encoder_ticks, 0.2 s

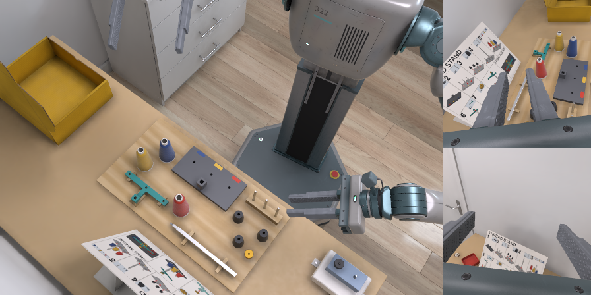R joints 65 66 -7 140 -102 84 49, 518 -309 722, 89 36 -29, 33 -93 -13, 128. L joints 37 45 -30 126 -97 62 -21, 554 92 403, 30 -82 -48, -95 -29 -9, 28. Torso joints 882. Camera 969 93 1403, -42 -20 -89, -48 88 2
2791,2796,1965,3639,882,3002,2606,128,2472,2559,1702,3479,940,2752,1815,28,882

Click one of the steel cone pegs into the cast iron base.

2791,2796,1965,3639,882,3001,2606,128,2484,2541,1626,3453,941,2819,1742,28,882
